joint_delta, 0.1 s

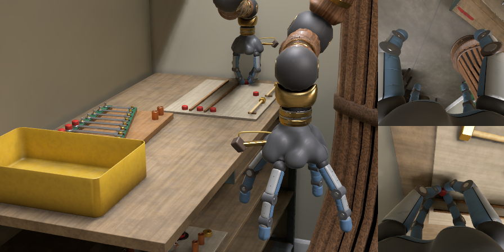R joints 78 39 68 63 -36 -81 -140, -158 -845 32, 0 0 -100, 100 10 0, 16, tips 0 -13 180, 25 0 179, 0 23 182, -47 0 179. L joints -69 36 113 113 -33 -96 64, 477 328 105, 0 0 -100, 44 -90 0, 195, tips 0 110 179, 110 0 179, 0 -110 179, -110 0 179. Torso joints 590. Base. Camera 1157 1236 653, -43 -85 -32, -89 46 -2

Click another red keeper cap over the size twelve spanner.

R489497501526504481494485t500507497i500500500m501492497r501500500 L501500500500500500500500 B500500500
